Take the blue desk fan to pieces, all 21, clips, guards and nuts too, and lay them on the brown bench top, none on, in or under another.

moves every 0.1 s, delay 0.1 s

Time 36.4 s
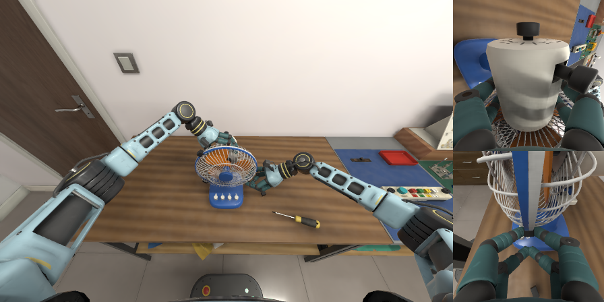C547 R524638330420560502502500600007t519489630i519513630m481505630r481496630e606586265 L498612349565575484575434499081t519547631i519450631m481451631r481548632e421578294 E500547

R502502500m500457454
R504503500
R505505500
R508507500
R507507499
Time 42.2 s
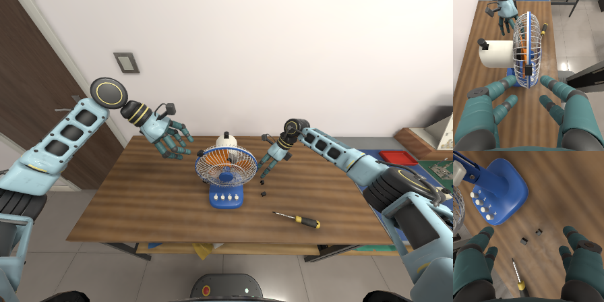C547 R543635351461592492565534568107t519438631i519562631m481561631r481438631e593576284 L466585331561579499498500400035t519525631i519474631m481474631r481527631e390573276 E500547

R473448499473540515500 Lt500499500i500501500m500501500r500498500
R466449498476532512500e495490507 Lt500495499i500508498m500508498r500491498
R457449496481523509500e492488509 Lt500502501i500498501m500497501r500502501
R450449495486517507500 Li500498501
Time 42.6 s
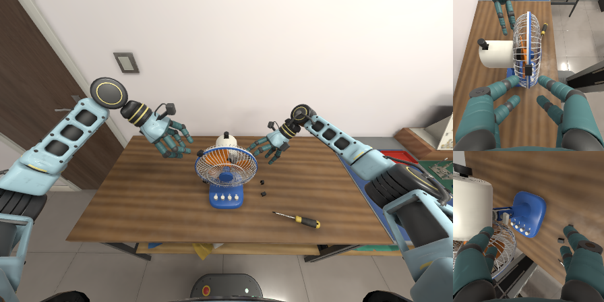C547 R533617351442581489578559520107t519438631i519562631m481562631r481438631e593574285 L466585331561579499498500400026t519521630i519479630m481479630r481521630e390573276 E500547

R445449493489512505500 Lt500503501
R447452492491509504500
R462465494
R480481496
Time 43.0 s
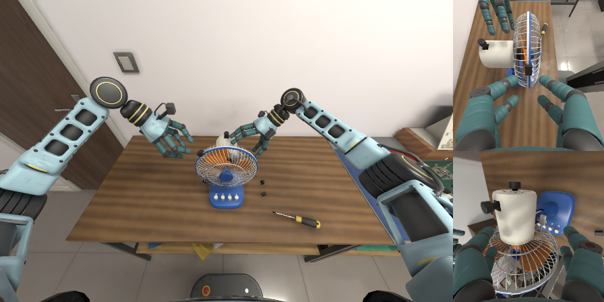C547 R516601350436576487576565500107t519438631i519562631m481563631r481438631e589569289 L466585331561579499498500400031t519524631i519477631m481476631r481523631e390573276 E500547

hold
hold
hold
hold
